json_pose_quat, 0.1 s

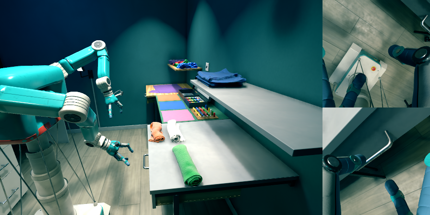R 490 -32 742, 79 11 -60, -59 -9 -80, 40, tips 0 -27 123, 90 0 114, 0 27 123, -93 0 112. L 393 221 902, 26 -1 -96, 96 -13 26, 47, tips 0 30 123, 93 0 111, 0 -30 123, -96 0 108. Base. Camera 641 -845 1298, 5 94 -33, 100 -6 -3
{"right": {"position": [0.490, -0.032, 0.742], "rotation": [0.338, -0.677, 0.584, -0.296], "gripper": 0.040, "thumb": [0.000, -0.027, 0.123], "index": [0.090, 0.000, 0.114], "middle": [0.000, 0.027, 0.123], "ring": [-0.093, 0.000, 0.112]}, "left": {"position": [0.393, 0.221, 0.902], "rotation": [0.092, 0.746, 0.653, 0.097], "gripper": 0.047, "thumb": [0.000, 0.030, 0.123], "index": [0.093, 0.000, 0.111], "middle": [0.000, -0.030, 0.123], "ring": [-0.096, 0.000, 0.108]}, "base": [0.000, 0.000, 0.000]}

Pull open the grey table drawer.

{"right": {"position": [0.509, -0.011, 0.707], "rotation": [0.382, -0.656, 0.564, -0.324], "gripper": 0.041, "index": [0.094, 0.000, 0.110], "ring": [-0.096, 0.000, 0.109]}, "left": {"thumb": [0.000, 0.031, 0.123], "index": [0.096, 0.000, 0.109], "middle": [0.000, -0.031, 0.123], "ring": [-0.097, 0.000, 0.108]}}
